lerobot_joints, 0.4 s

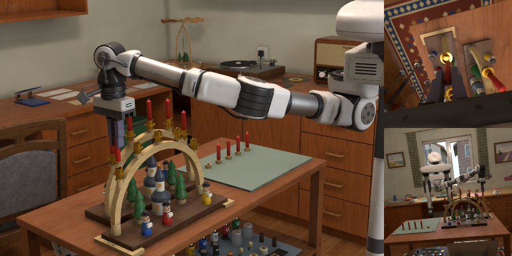R joints -69 103 81 55 83 105 112, 732 414 275, 0 -1 -100, 98 -18 0, 13. Torso joints 635. Base. Camera -143 1484 706, 50 -82 -28, -86 -51 -3
{"j1.pos": -68.8, "j2.pos": 103.2, "j3.pos": 81.0, "j4.pos": 55.4, "j5.pos": 83.3, "j6.pos": 104.8, "j7.pos": 111.9, "grip.pos": 12, "t1.pos": 635.1, "forward.pos": 0.0, "left.pos": 0.0, "turn_left.pos": 0.0}

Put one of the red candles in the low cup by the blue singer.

{"j1.pos": -70.1, "j2.pos": 101.7, "j3.pos": 81.6, "j4.pos": 57.4, "j5.pos": 83.9, "j6.pos": 103.3, "j7.pos": 111.5, "grip.pos": 0, "t1.pos": 635.1, "forward.pos": 0.1, "left.pos": 0.0, "turn_left.pos": 0.0}
